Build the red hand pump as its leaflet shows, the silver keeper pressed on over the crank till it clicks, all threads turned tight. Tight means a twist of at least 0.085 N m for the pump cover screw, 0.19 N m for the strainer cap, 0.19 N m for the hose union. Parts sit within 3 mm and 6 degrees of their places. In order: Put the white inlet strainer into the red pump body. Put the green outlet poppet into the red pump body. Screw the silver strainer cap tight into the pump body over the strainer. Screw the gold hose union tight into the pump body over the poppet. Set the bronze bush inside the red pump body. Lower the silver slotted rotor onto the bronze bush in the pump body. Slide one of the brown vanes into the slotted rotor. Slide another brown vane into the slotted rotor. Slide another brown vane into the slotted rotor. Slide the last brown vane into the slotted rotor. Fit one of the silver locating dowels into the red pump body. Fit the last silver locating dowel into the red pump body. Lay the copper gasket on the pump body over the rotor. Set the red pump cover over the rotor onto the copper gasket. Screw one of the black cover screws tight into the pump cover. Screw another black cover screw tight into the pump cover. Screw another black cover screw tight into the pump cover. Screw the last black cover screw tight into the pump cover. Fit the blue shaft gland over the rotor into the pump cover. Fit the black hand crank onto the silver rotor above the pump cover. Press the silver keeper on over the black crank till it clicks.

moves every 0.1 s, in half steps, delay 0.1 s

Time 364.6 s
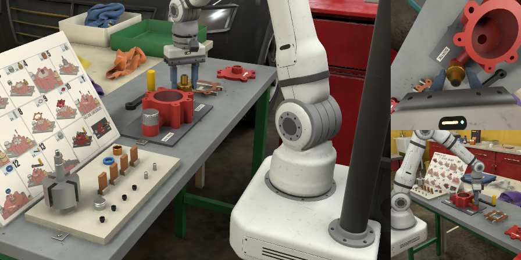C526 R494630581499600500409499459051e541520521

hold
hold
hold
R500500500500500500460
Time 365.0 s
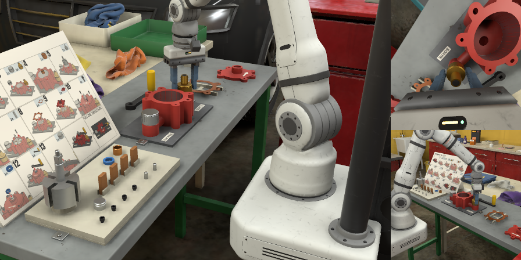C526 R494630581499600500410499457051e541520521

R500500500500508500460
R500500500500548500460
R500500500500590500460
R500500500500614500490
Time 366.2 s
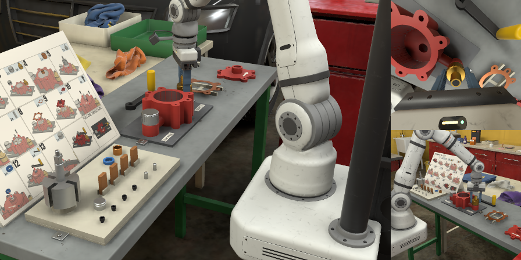C526 R494630581499600501485499599043e541520521

R500500500499620502500
R500500500499620502500
R500500500497620501500
R500500500497622501500
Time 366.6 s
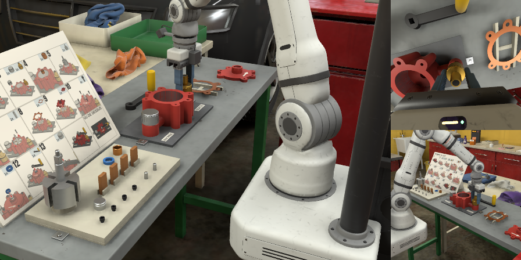C526 R494631581499600501563500577043e541520521

R500500500499622502500
R500500500499620502500
R500500500499620502500
R500500500499620502500
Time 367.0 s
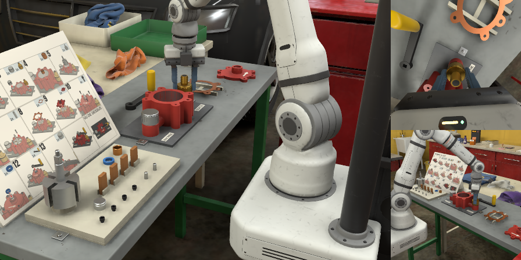C526 R494631581499600500600501504043e541520521

R500500500500620500500
R500500500500620500500
R500500500500620500500
R500500500500620500500
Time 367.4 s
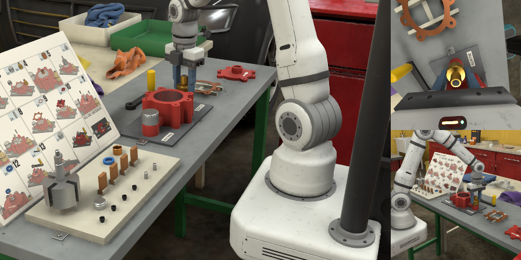C526 R494631581499600500570501429043e541520521

R500500500500620500500
R500500500500620500500
R500500500500620500500
R500500500500620500500
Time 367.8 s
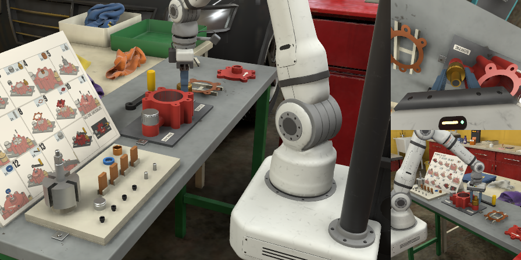C526 R494631581499600500494500400043e541520521

R500500500500614500500
R500500500500574500500
R500500500500530500500
hold
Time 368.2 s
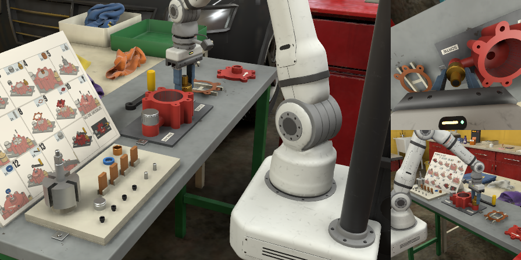C526 R494631581499600500436500423043e541520521

hold
R500500500500454500510
R500500500500408500507
R500500500500382500500
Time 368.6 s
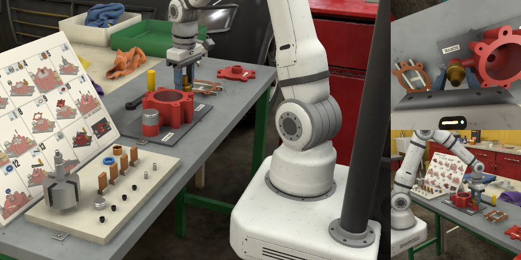C526 R494631581499600500451500413049e541520521

R500500500500380500500
R500500500500380500500
R500500500500380500500
R500498500500380500500
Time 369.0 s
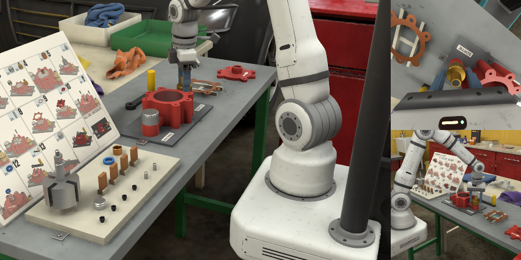C526 R494631581499600500532501405050e541520521

R500498500500380500500
R500500500500380500500
R500500500500380500500
R501500498500380500500
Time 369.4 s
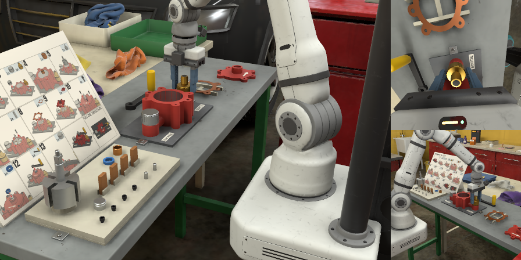C526 R494631581499600500592501460050e541520521

R500498500500380500500
R500500500500380500500
R500500500500380500500
R500500500500380500500
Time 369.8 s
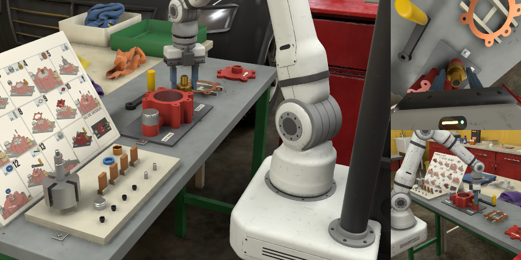C526 R493631581499600500591501542050e541520521

R502500501500380500500
R502500501500380500500
R500500500500380500500
R500498500502380501500
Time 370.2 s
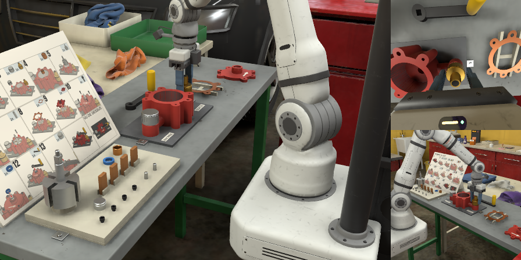C526 R494631581499600500530500595050e541520521

R500500500502380501500
R501500498501380498500
R500500500501380498500
R500500500500380500500
